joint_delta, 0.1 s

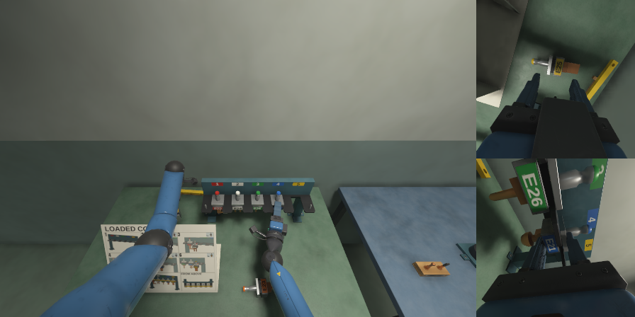R joints -19 -8 90 -104 -33 -164, 579 -171 188, 97 -23 0, 0 0 100, 42. L joints 4 38 56 -13 -96 98, 640 308 139, -5 22 -97, 97 23 0, 61. Torso joints 833. Base. Head 0 42. Camera 116 -1 905, 74 0 -67, 0 -100 0

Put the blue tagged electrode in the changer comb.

R501503496481498517490 L500498504500499499500 B500500500
